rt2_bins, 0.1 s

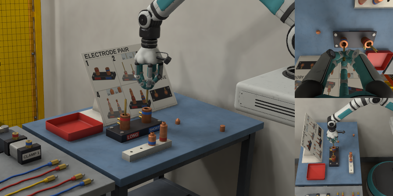R 686 -6 177, 0 0 -100, 84 54 0, 4, tips 0 -10 146, 10 -3 146, 6 8 145, -5 8 146, -9 -3 145. Camera -514 1296 714, 64 -70 -31, -73 -69 3

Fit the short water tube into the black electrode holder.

0 128 128 122 128 128 128 255 128 127 129 128 128 129 129 128 128 128 128 128 127 127 129
